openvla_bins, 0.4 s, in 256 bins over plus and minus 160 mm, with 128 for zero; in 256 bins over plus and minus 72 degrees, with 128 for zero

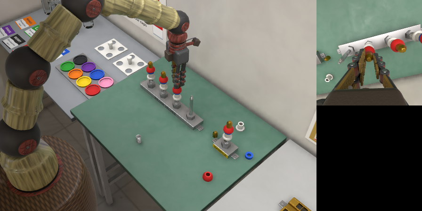R 76 -99 1516, 3 69 73, -47 -63 62, 19. Base. Camera 1203, -3 -69 -73

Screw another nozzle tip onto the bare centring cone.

128 130 130 128 128 128 1 128 128 128
